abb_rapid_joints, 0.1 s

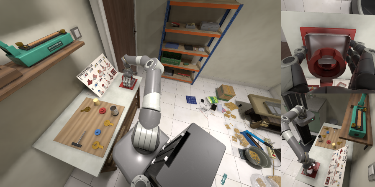R joints 59 71 54 68 -79 79 -143, 647 -364 847, 0 -1 -100, -45 89 0, 126, tips 0 -78 176, 30 71 178, 0 71 178, -30 72 178. Torso joints 765. Base. Camera -7 103 1627, 44 -43 -79, -71 -71 0
MoveAbsJ [58.7,70.6,53.8,67.9,-78.7,79.4,-143.5], vmax, fine, tool0;
g_MoveTo 125.9;
Set_thumb [0.0,-77.8,176.4];
Set_index [30.3,71.2,178.4];
Set_middle [0.0,71.4,178.0];
Set_ring [-30.3,71.8,178.5];
Set_torso [764.9];
Set_base [0.0,0.0,0.0];

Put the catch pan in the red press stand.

MoveAbsJ [57.8,70.9,53.6,66.9,-78.6,79.6,-143.5], vmax, fine, tool0;
g_MoveTo 111.2;
Set_thumb [0.0,-69.8,177.8];
Set_index [30.3,66.5,179.2];
Set_middle [0.0,66.8,179.3];
Set_ring [-30.3,67.0,179.3];
Set_base [0.1,0.0,0.0];
